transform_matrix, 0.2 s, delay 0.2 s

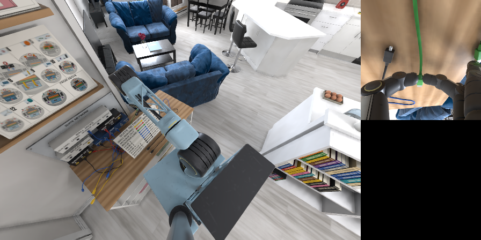R 834 -93 847, 17 -35 -92, 97 21 10, 8, tips 0 -17 157, 30 107 171, 0 13 160, -30 94 176. Base. Camera -7 158 1898, 41 -35 -84, -65 -76 0
matrix: -0.157 0.973 0.168 0.834 0.913 0.208 -0.351 -0.093 -0.377 0.098 -0.921 0.847; gripper: 0.008; thumb: 0.000 -0.017 0.157; index: 0.030 0.107 0.171; middle: 0.000 0.013 0.160; ring: -0.030 0.094 0.176
base: 0.000 0.000 0.000

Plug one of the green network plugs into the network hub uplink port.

matrix: -0.156 0.974 0.166 0.796 0.913 0.206 -0.351 -0.142 -0.376 0.097 -0.922 0.847; gripper: 0.000; thumb: 0.000 -0.010 0.153; middle: 0.000 0.002 0.154; ring: -0.030 0.093 0.176
